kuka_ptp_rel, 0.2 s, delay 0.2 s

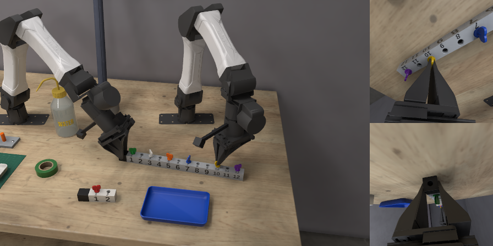R joints 58 21 109 13 80 -14, 279 94 20, 16 59 -79, -97 25 -1, 25. L joints -25 7 115 58 90 96, 349 383 45, 0 -1 -100, -86 -51 0, 3. Camera 1117 256 710, -82 3 -57, 3 100 1

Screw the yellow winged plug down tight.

R: PTP_REL {A1 0.01, A2 0.00, A3 0.00, A4 0.00, A5 -0.14, A6 0.00}
R: GRIP(14.3)
L: PTP_REL {A1 0.76, A2 4.00, A3 -4.79, A4 1.23, A5 -0.21, A6 -23.21}
L: GRIP(0.0)
